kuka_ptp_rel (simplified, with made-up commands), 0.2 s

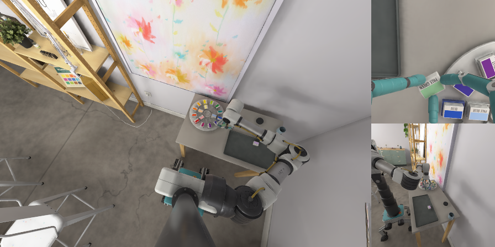R joints 66 42 -86 115 68 -86 14, 498 -133 65, -1 0 -100, 51 86 -1, 26, tips 0 -19 199, 16 9 199, -17 11 199. Torso joints 429. Base. Camera 36 9 1128, 34 12 -93, 31 -95 0

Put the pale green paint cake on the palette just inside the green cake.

PTP_REL {A1 1.65, A2 -6.29, A3 -0.07, A4 -7.82, A5 1.42, A6 0.11, A7 -8.27}
GRIP(10.5)
